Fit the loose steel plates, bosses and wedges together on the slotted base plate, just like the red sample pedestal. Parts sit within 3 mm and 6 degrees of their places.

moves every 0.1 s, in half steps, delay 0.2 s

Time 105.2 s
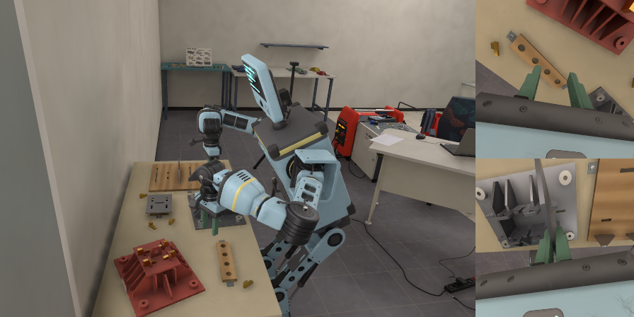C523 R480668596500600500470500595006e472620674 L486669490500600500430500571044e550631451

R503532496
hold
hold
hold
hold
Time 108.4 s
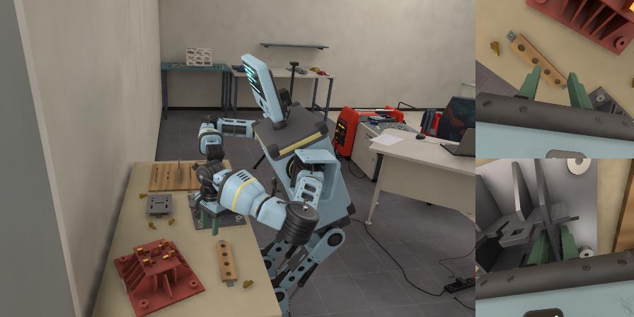C523 R483696594500600500475500597022e470635671 L486669490500600500430500571044e550631451

hold
R500468500
R500434500
R502412500
R502404500
R500414500
R500434500
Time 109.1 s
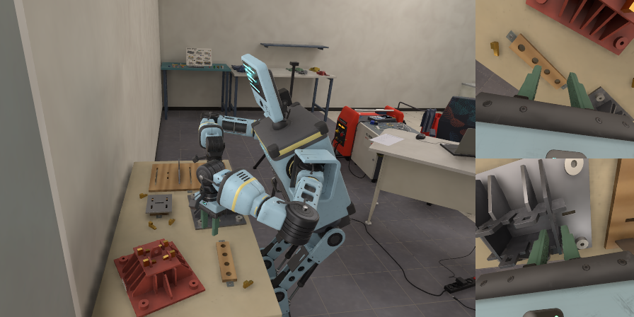C523 R483684594500600500475500597022e471629671 L486669490500600500430500571044e550631451

R502464500
hold
hold
hold
B499501495
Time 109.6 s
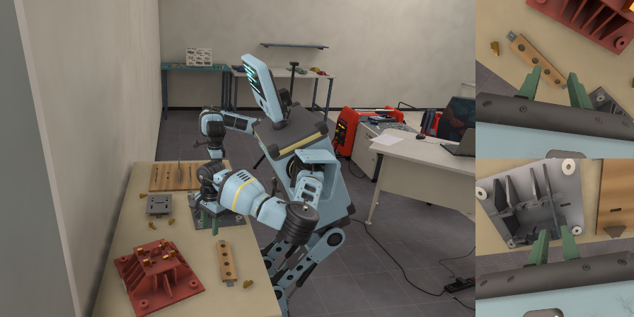C523 R483669594500600500475500597022e471621671 L486669490500600500430500571044e550631451

B497505481
B494510463
B492513451
B492514450
B494511459
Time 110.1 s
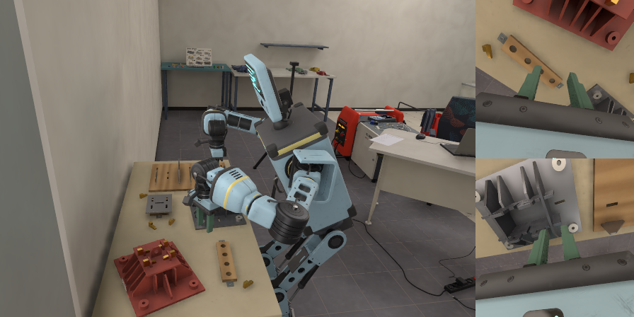C523 R485669599500600500483500599022e478621675 L480669496500600500436500577044e543631451

B497506476
hold
hold
hold
hold
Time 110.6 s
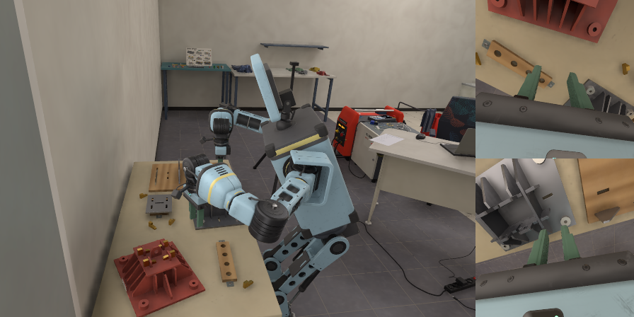C523 R489669605500600500493500600022e491621682 L473669503500600500444500583044e529631452

hold
hold
hold
R501506527500518500504
R503514553500538500500
R504518576500550500500
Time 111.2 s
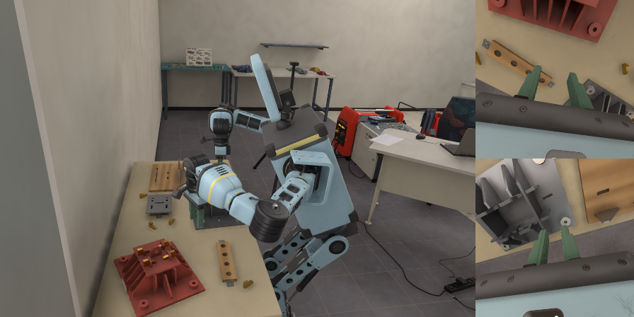C523 R489669605500600500493500600022e491621682 L473669502500600500444500583044e529631452

R505520586500556500500
R506522591500560500500
R506522591500562500500
R504522590500562500500
R504522590500562498500e570508572
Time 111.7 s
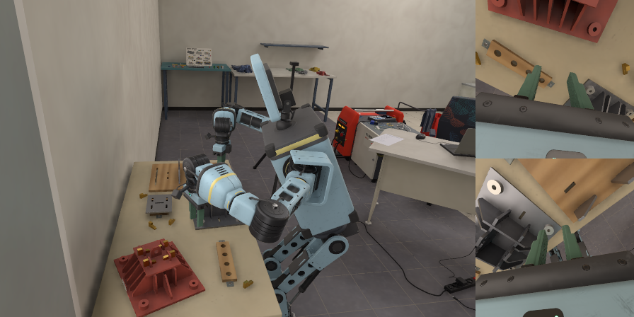C523 R490675628500600500545500590026e505625706 L473669502500600500444500583044e529631452

R506522591500562498500
R504520590500560500500
R504522588502560500500
R505522586502558500500
R503518572500548500500
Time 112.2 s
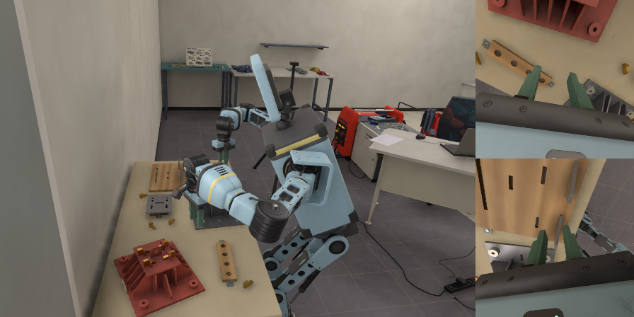C523 R491680650500600499584500554026e522629722 L473669502500600500444500583044e529631452

R503512553500536500500
R501506529500520500500
R501502508
hold
R500500500502500500500
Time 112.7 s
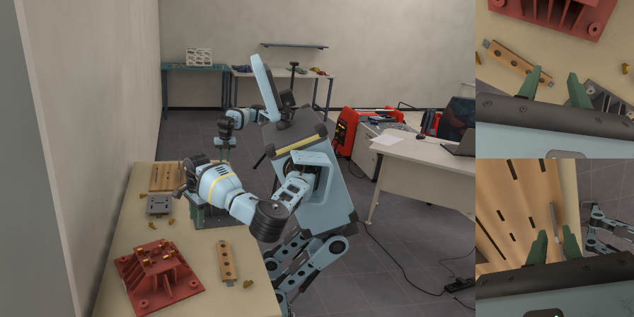C523 R492684667500600499598500517026e537632730 L473668503500600500444500583044e529631452

hold
hold
R498520498500500498500
R497540495
R498552498502500498500
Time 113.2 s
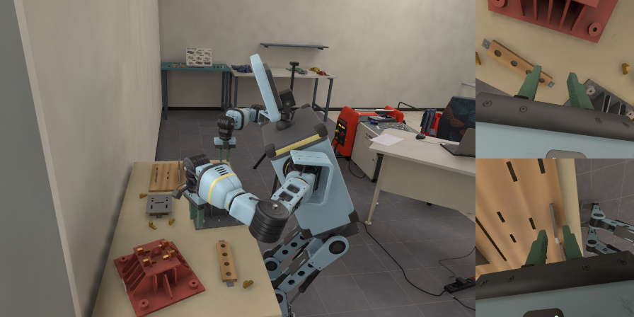C523 R492684667500600500599500517026e537632730 L473669502500600500444500583044e529631452

R500554500
R500544500
R500530500e500504500
R500516500e500496500
hold
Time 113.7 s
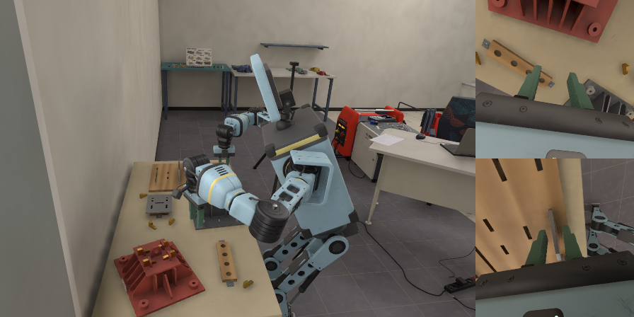C523 R492697667501600501599499517026e535636729 L473669502500600500444500583044e529631452

hold
R500498500500500500474
hold
hold
hold
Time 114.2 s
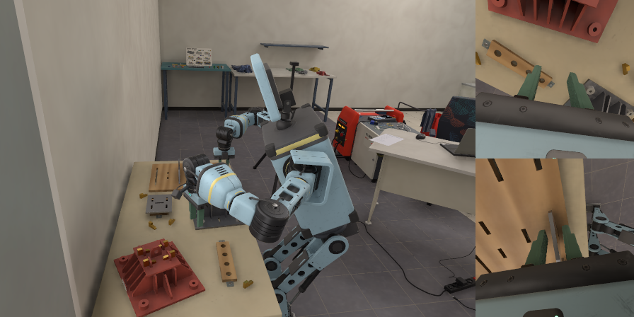C523 R492699667501600501599499517020e535635729 L473669502500600500444500583044e529631452

hold
hold
R500478500
R500456498500498500500
R501450486500490500500
R501456472500480500500
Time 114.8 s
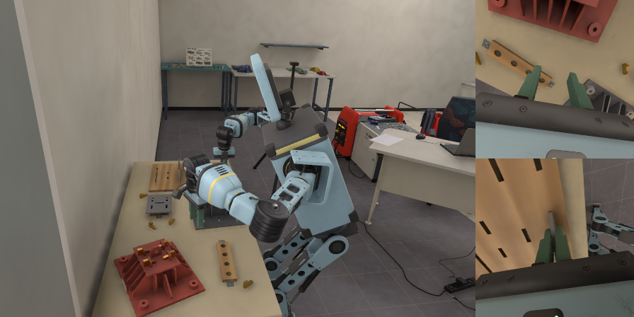C523 R492695667501600501599499517006e536634729 L473669503500600500444500583044e529631452

R498460453500462500500
R499460437500446500500
R499460427500438500500
R500458423500436500500e433476457
R502458423498436500500e436468450
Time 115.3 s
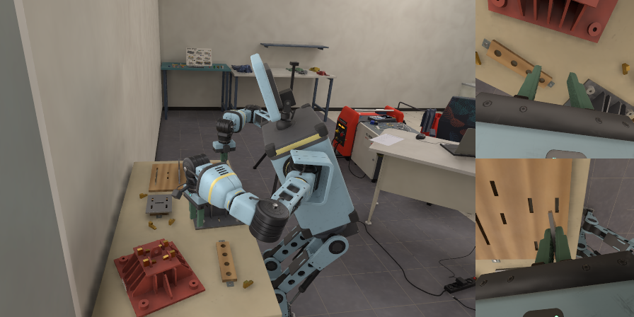C523 R492685657500600501590499544006e527631725 L473669503500600500444500583044e529631452

R501460425500436500500
R499464427500436500500
R501470429498436500500
R500472423498436500500
R501476415500436500500
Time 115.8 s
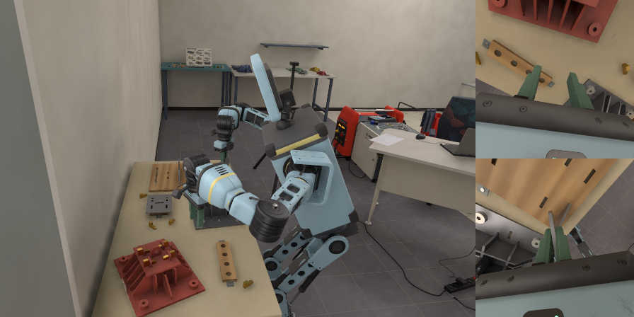C523 R492674636500600502548499588006e509624711 L473669502500600500444500583044e529631452

R500486411500436500500e446488417
R500494411498436500500e454492418
R501498417498436500500e461496422
R501500425500436502500
R501500429500436502500
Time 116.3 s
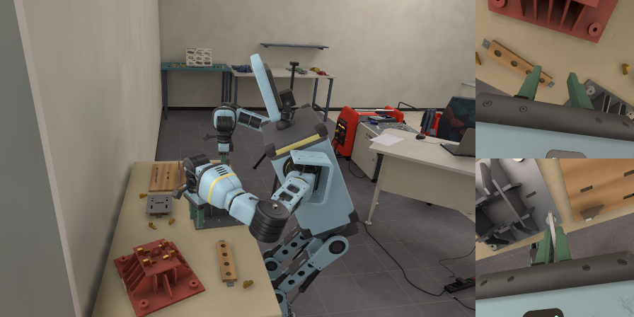C523 R492669611500600501482499598006e492621685 L473669502500600500444500583044e529631452

R500500431500436500500
R499500429498436500500
R499500425498436500500
R502500423500436500500
R502500423500434500500
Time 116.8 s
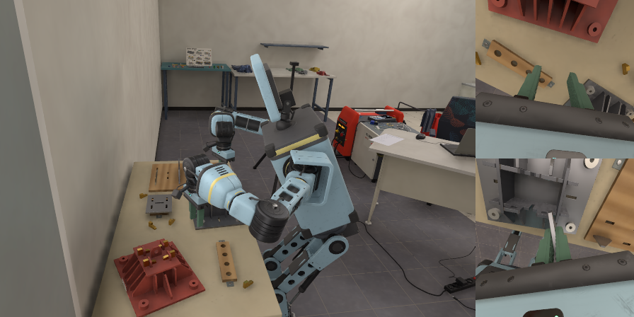C523 R492669593500600500433500574006e487622669 L473669502500600500444500583044e529631452

R501500427498434500500
R500502433498436500500
R499504439500440500500e503498440
R501510441500442500500
R500530435500444500500
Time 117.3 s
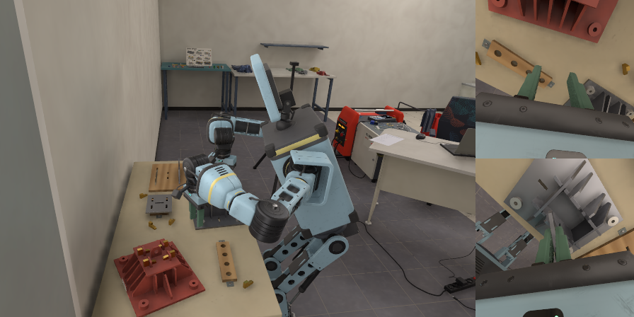C523 R492670571500600500401500515006e485624646 L473669502500600500444500583044e529631452

R500554431500450500500
R499578451498470502500
R498592477498490502500
R499586496
R500566500500500500500
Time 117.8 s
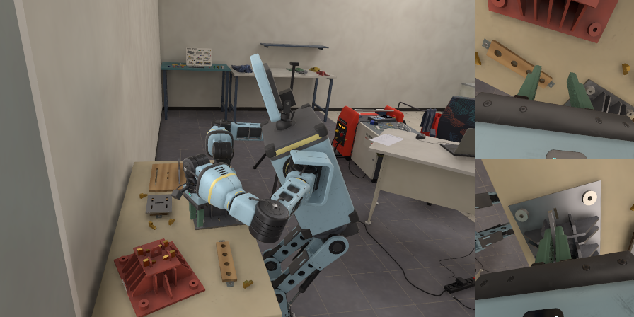C523 R492681556500600500403500475006e487630633 L473669502500600500444500583044e529631452

R500536500
hold
hold
R500498502
hold
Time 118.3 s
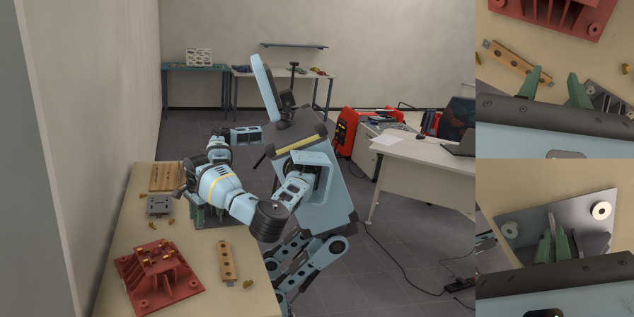C523 R492696555500600500403500474006e487638632 L473669502500600500444500583044e529631452

hold
R499506504
R499512506
R499514506498500500500
R500512502
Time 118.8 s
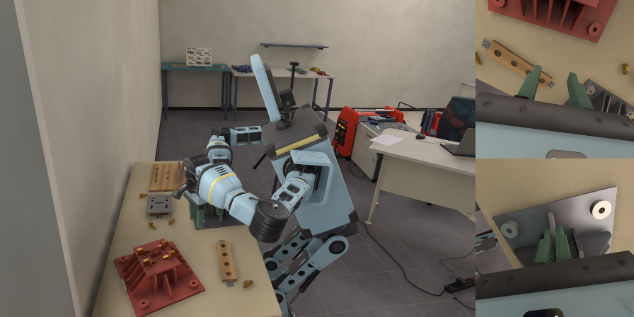C523 R492696556500600500403500474006e487638633 L473669502500600500444500583044e529631452

R500512500
R500510500
R500506500
hold
hold
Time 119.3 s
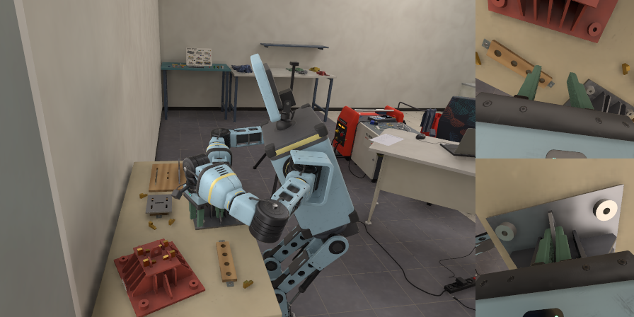C523 R492700556501600499403500474006e487640634 L473669502500600500444500583044e529631452

R500504500500500500515
R500504500500500500513
R500502500
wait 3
R500470500
R500438502
